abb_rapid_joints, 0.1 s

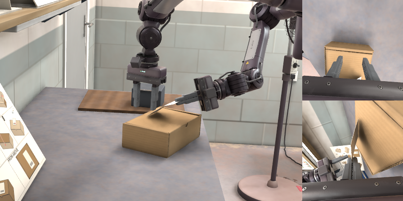R joints 71 26 -137 102 50 -27 -8, 476 62 1001, 67 70 -24, -34 0 -94, 0. L joints 99 35 -118 88 -67 8 52, 528 204 1012, 1 0 -100, 100 0 1, 47. Torso joints 871. Base. Camera -129 1478 1412, 43 -86 -26, -89 -46 5
T_ROB_R: MoveAbsJ [71.2,26.3,-136.9,101.9,50.2,-27.5,-8.5], vmax, fine, tool0;
T_ROB_R: g_MoveTo 0.2;
T_ROB_L: MoveAbsJ [99.2,35.1,-118.2,87.7,-67.1,7.9,52.5], vmax, fine, tool0;
T_ROB_L: g_MoveTo 46.5;
Set_torso [870.8];
Set_base [0.0,0.0,0.0];

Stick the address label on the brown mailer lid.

T_ROB_R: MoveAbsJ [68.1,26.5,-135.5,100.1,50.4,-25.9,-10.0], vmax, fine, tool0;
T_ROB_R: g_MoveTo 0.0;
T_ROB_L: MoveAbsJ [96.7,28.5,-116.8,85.0,-66.6,7.5,56.2], vmax, fine, tool0;
